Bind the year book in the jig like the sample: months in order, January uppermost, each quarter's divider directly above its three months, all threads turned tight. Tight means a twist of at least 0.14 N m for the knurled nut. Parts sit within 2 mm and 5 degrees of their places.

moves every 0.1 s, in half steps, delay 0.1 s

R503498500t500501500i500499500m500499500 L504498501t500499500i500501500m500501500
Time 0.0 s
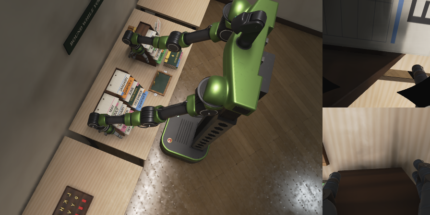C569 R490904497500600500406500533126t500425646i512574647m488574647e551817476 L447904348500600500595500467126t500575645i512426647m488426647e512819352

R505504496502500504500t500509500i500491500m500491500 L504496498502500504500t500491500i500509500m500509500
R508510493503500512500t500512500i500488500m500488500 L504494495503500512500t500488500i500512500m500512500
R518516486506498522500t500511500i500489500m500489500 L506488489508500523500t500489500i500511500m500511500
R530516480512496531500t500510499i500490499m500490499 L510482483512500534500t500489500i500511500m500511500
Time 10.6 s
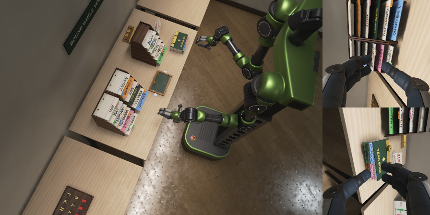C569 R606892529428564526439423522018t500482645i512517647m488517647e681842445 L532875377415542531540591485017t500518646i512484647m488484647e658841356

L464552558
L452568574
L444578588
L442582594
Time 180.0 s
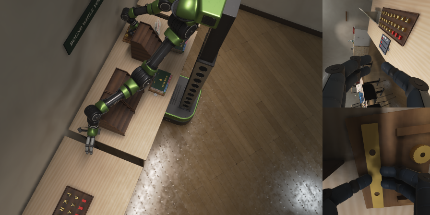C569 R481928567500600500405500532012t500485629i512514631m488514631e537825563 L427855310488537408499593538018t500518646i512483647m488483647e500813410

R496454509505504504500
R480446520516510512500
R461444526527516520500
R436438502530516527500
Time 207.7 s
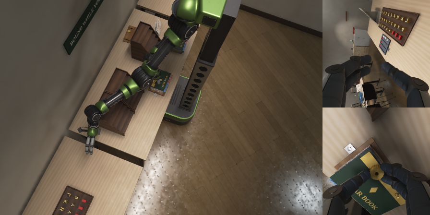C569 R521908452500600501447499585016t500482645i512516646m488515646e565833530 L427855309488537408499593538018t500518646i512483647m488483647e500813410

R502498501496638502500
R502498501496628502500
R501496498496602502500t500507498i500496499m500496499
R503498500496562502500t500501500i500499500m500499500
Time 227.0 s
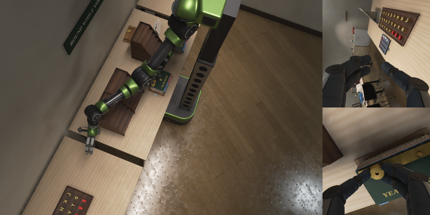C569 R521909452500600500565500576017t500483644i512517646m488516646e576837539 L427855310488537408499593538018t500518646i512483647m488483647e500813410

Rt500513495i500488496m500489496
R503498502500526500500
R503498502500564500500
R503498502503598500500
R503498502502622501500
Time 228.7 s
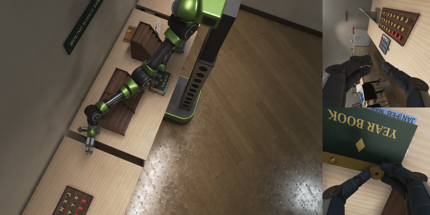C569 R521909453499600499499499400016t500482644i512516646m488515645e558819505 L427855310488537408499593538018t500518646i512483647m488483647e500813410

R504498501500594497500
R504498501500580497500
R504498501500574497500
R504498501498572499500
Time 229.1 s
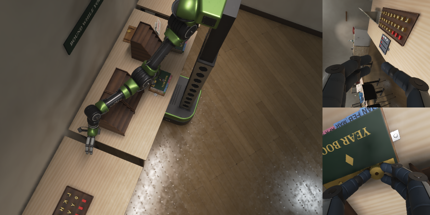C569 R521909453499600500438500421016t500482644i512516646m488515645e553816505 L427855310488537408499593538018t500518646i512483647m488483647e500813410

R504498501498570499500
R503498500498570499500
R503498500500566500500
R503498502500490500500
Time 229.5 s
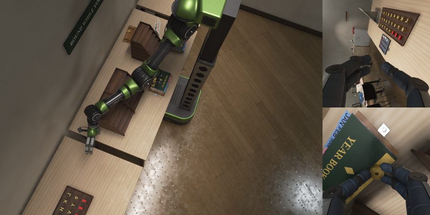C569 R521909453500600500412500453016t500482644i512516646m488515645e552819510 L427855310488537408499593538018t500518646i512483647m488483647e500813410

hold
R502498501500468500500
Rt500514495m500492497
hold
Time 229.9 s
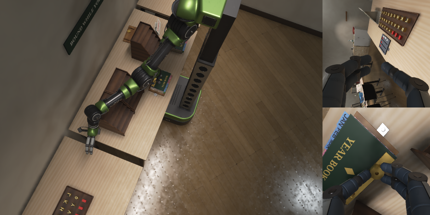C569 R521909453500600500411500455015t500483644i512516646m488514645e552819509 L427855309488537408499593538018t500518646i512483647m488483647e500813410

hold
R504498501500510500500
R504496501500522500500
R504496501500532500500
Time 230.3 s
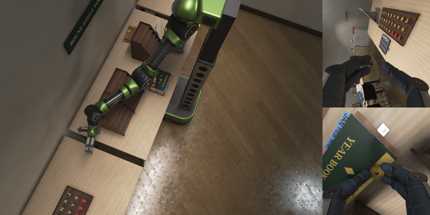C569 R521909453500600500410500456015t500483644i512516646m488514645e552819509 L427855310488537408499593538018t500518646i512483647m488483647e500813410

R504496501499536502500t500511496i500491497m500494498
R504498501499536502500t500512496m500492498
R503498502500534500500t500514495i500489496m500491497
R503498502500528500500m500490496
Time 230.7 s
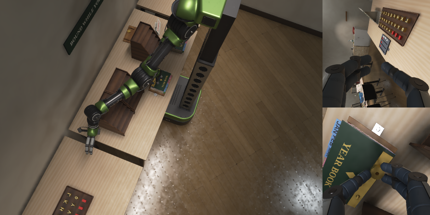C569 R522909452500600500404500471016t500483644i512516646m488516646e554822513 L427855309488537408499593538018t500518646i512483647m488483647e500813410

R502498504498522499500m500488496
R502498504500516500500t500513495i500490496
R503498502500514500500
R503498502500512500500
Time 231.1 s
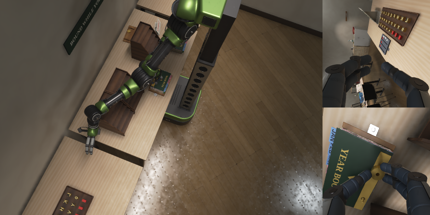C569 R522909452500600500401500487015t500484644i512515646m488517647e554823515 L427855309488537408499593538018t500518646i512483647m488483647e500813410

R502498504500512500500
R502498504500512500500
R502498504500514500500
R502498504500514500500
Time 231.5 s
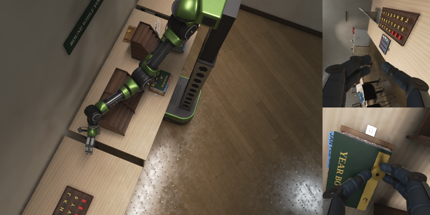C569 R522909452500600500400500494015t500484644i512515646m488517647e554824516 L427855309488537408499593538018t500518646i512483647m488483647e500813410

R502498504500514500500
R503498502500498500500i500492497m500486495
hold
hold
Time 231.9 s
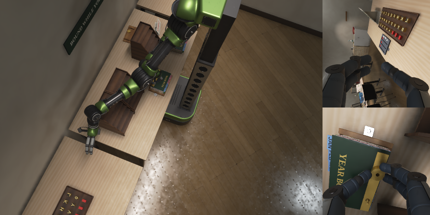C569 R522909452500600500400500499015t500484644i512514646m488518647e555824516 L427855309488537408499593538018t500518646i512483647m488483647e500813410

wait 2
Rt500509496i500494498m500489496
Rt500503499i500498499m500496499
R502498501t500499500i500501500m500501500
Rt500498500i500502500m500502500
Rt500497500i500503500m500503500
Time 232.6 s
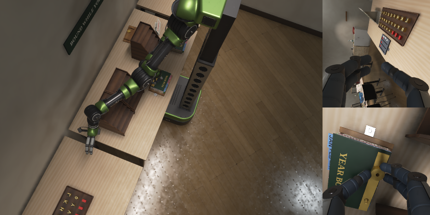C569 R522909452500600500400500496018t500482644i512516646m488519647e554824516 L427855310488537408499593538018t500518646i512483647m488483647e500813410

Rt500496500i500504500m500504500
Rt500493501i500508500m500506500
Rt500495501m500504500
hold
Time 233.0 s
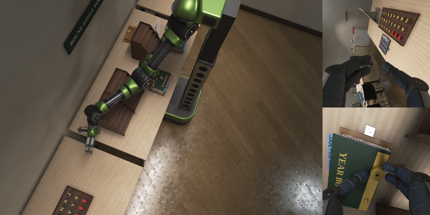C569 R522909452500600500400500497029t500477645i512521646m488524647e554824516 L427855310488537408499593538018t500518646i512483647m488483647e500813410

Rt500498500
Rt500499500
hold
R503494502
R500480503499500502500
R491464506496498502500
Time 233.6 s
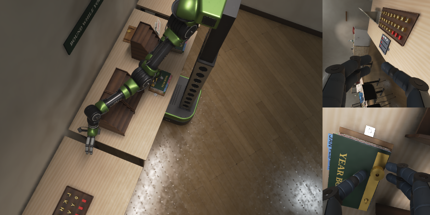C569 R522909452500600500400500497033t500474645i512525646m488525647e554824516 L427855310488537408499593538018t500518646i512483647m488483647e500813410

R468460513491492506500
R440466523484486511500
R412470534478478516500
R392468544472474521500
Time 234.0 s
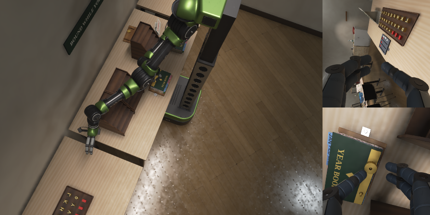C569 R517903453497600495400497493033t500474645i512525646m488525647e555826519 L427855309488537408499593538018t500518646i512483647m488483647e500813410

R381464556469468524500
R376460565470464527500
R378454573473462530500
R383450580474460531500
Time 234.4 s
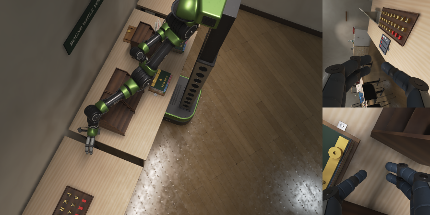C569 R497898461487596477404482478033t500474645i512525646m488525647e552827526 L427855310488537408499593538018t500518646i512483647m488483647e500813410

R388446586476458532500
R396444589479456534500
R403442593484454535500
R411442593486452535500
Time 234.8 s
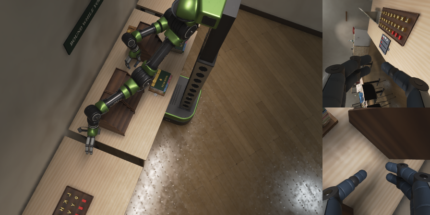C569 R477889474479589459417462460033t500474645i512525646m488525647e548828534 L427855310488537408499593538018t500518646i512483647m488483647e500813410

R418444593489450534500
R428448593492448534500
R443458597496446532500
R457470598499444532500
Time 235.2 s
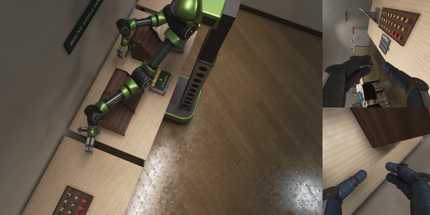C569 R461880489476580445440444443033t500474645i512525646m488525647e545828541 L427855310488537408499593538018t500518646i512483647m488483647e500813410

R473486602503442530500
R489500604505442526500
R506516609508440523500
R519528609512440521500
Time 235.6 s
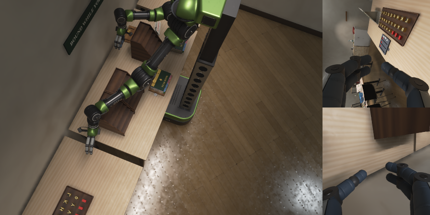C569 R455876505482576438472436429033t500474645i512525646m488525647e544829547 L427855310488537408499593538018t500518646i512483647m488483647e500813410

R530542610513438520500
R537552610516436519500
R542562611518434519500
R540566610522434521500
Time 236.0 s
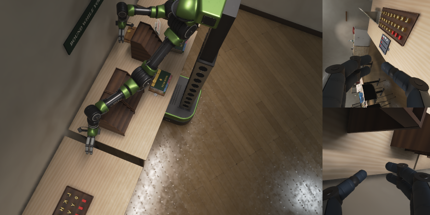C569 R459883523496579439507439421033t500474645i512525646m488525647e549831553 L427855310488537408499593538018t500518646i512483647m488483647e500813410

R539568609526432522500
R535570611529430524500
R529568612534428525500
R523570612540428527500
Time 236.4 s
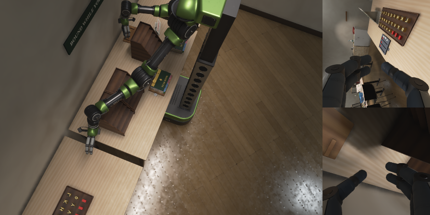C569 R464894542507587450545453424033t500474645i512525646m488525647e555834557 L427855310488537408499593538018t500518646i512483647m488483647e500813410

R517566615544428528500
R512562614548430529500
R507552605547434528500
R503544592545444524500
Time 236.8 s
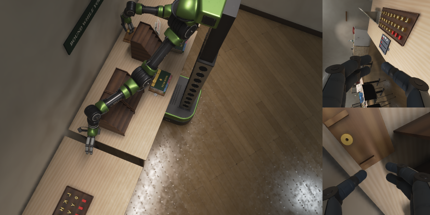C569 R467906562509597476579478443033t500474645i512525646m488525647e562836559 L427855310488537408499593538018t500518646i512483647m488483647e500813410

R501540566534460518500
R502540541522476511500
R501530518511488506500
hold
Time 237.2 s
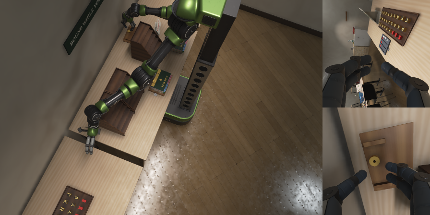C569 R467913575501600498593498463033t500474645i512525646m488525647e566837559 L427855310488537408499593538018t500518646i512483647m488483647e500813410

hold
hold
hold
R504516501
R503534500
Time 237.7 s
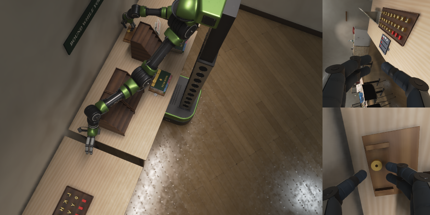C569 R467916576500600500594500466033t500474645i512525646m488525647e566837560 L427855310488537408499593538018t500518646i512483647m488483647e500813410

R502546501
R502544501
R502532501
Rt500503500i500497500m500495499
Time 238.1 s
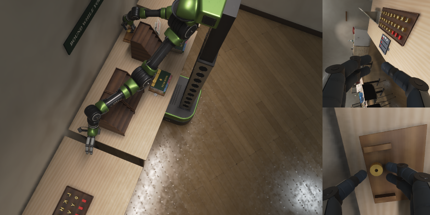C569 R467922576500600500594499465033t500474645i512525646m488525647e564837560 L427855310488537408499593538018t500518646i512483647m488483647e500813410

Rt500511500i500489500m500494499
hold
Rt500504500i500496500m500495500
Rm500496500
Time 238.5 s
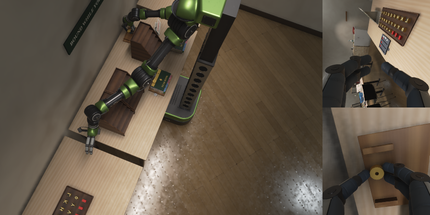C569 R467924576500600500594500465020t500482645i512518646m488520646e563837560 L427855310488537408499593538018t500518646i512483647m488483647e500813410

Ri500501500m500496501
Rt500502500i500499500m500501500
Rt500507498i500495499m500498499
Rt500510497i500492498m500495498
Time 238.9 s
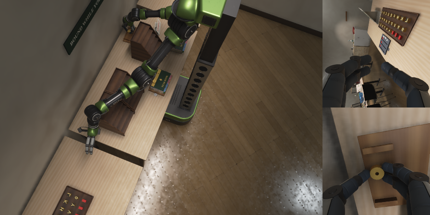C569 R467924576500600500594500465020t500481646i512518647m488518647e563837560 L427855310488537408499593538018t500518646i512483647m488483647e500813410

Rt500510496i500492497m500492497
Rt500508497i500493498m500493498
hold
hold
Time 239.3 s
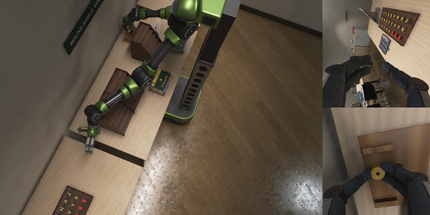C569 R467924576500600500594500465017t500484645i512517646m488518646e563837560 L427855310488537408499593538018t500518646i512483647m488483647e500813410

hold
R502498501
R502492501
R502484501
R504468501499500502500
R508454496496502505500
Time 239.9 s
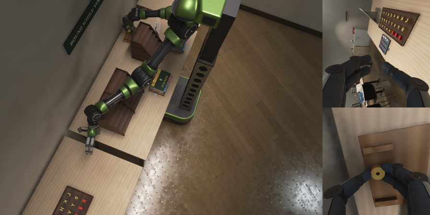C569 R467924576500600500594500465017t500484645i512518647m488518646e563837560 L427855310488537408499593538018t500518646i512483647m488483647e500813410

R519438484488510513500
R530424467475516524500
R524404455470518533500
R511388448468516539500i500492497m500492497
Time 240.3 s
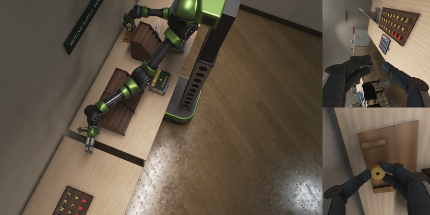C569 R468914573494600494592503461017t500484645i512518647m488518646e572838559 L427855310488537408499593538018t500518646i512483647m488483647e500813410

R491376448473510540500t500509497i500491497
R480372447478504539500t500510497i500490497m500491497
R475370444482500537500t500510496
R481372438486498535500
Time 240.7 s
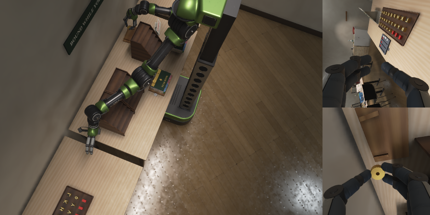C569 R468895564471594479587516453017t500484645i512517646m488517646e585839557 L427855310488537408499593538018t500518646i512483647m488483647e500813410

R490374433490494530500
R499376427494490528500
R502380424498488523500
R503386425502486521500
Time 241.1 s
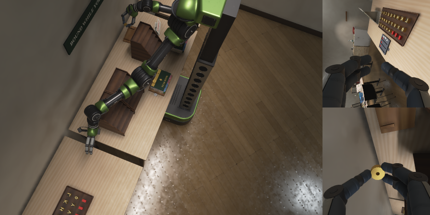C569 R465876554457586473584528454016t500484645i512517647m488517646e591839557 L427855310488537408499593538018t500518646i512483647m488483647e500813410

R502406437502486517500
R502430454502488511500
R502458474
hold
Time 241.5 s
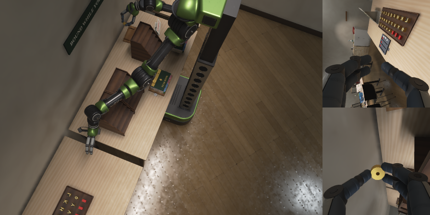C569 R465857541449581470584538461016t500484645i512517647m488517646e592839557 L427855309488537408499593538018t500518646i512483647m488483647e500813410

hold
hold
hold
B499500500
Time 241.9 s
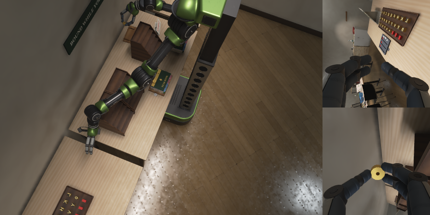C569 R465854540449580469584539462016t500484645i512517647m488517646e591839557 L427855310488537408499593538018t500518646i512483647m488483647e500813410

B493501500
B482504500
B469507500
B457509500
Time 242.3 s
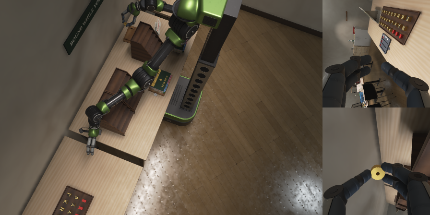C569 R468855538449580469584538462016t500484645i512517647m488517646e594839556 L430855308488537408500593537018t500518646i512483647m488483647e503813408

Rt500506498i500492497m500494498 B447510500
B441511501
B438512501
B439512500
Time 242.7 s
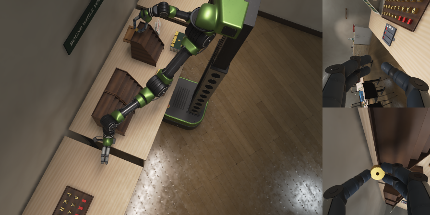C569 R487854526449580469584539462017t500483645i512517646m488517646e614839545 L450855296488537408499593538018t500518646i512483647m488483647e522813397

B443511500
B449510500
B458509500
B469507500
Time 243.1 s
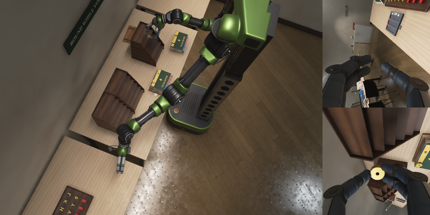C569 R511854513449580469584539462017t500483645i512517646m488517646e635839532 L474855282488537408499593538018t500518646i512483647m488483647e544813384

B481504500
R496502505500500500500
hold
hold
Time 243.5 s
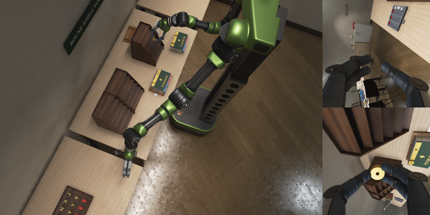C569 R518854508448580469584539462017t500483645i512517646m488517646e643839527 L481855278488537408499593538018t500518646i512483647m488483647e552813380

hold
hold
hold
hold
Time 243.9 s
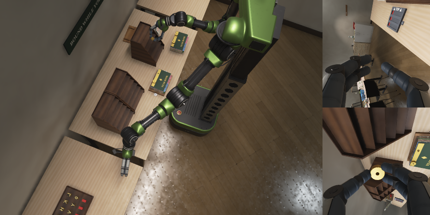C569 R516854510449580469584539462017t500483645i512517646m488517646e643839527 L478855279488537408499593537018t500518646i512483647m488483647e552813380

hold
hold
hold
hold
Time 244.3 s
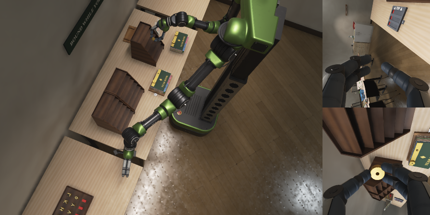C569 R517854509449580469584539462017t500483645i512517646m488517646e643839527 L480855279488537408499593538018t500518646i512483647m488483647e552813380

hold
hold
R506510489502496497500
R506528475506492492500
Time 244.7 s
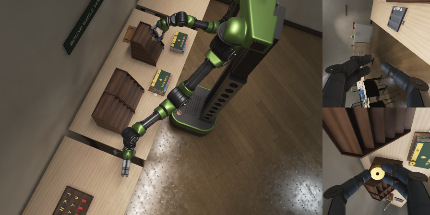C569 R517854509449580469584539462017t500483645i512517646m488517646e643839527 L479855279488537408499593538018t500518646i512483647m488483647e552813380

R509554452512486484500
R513576432520480477500 L500498503
R517590418523474472500
R521596411526470472500
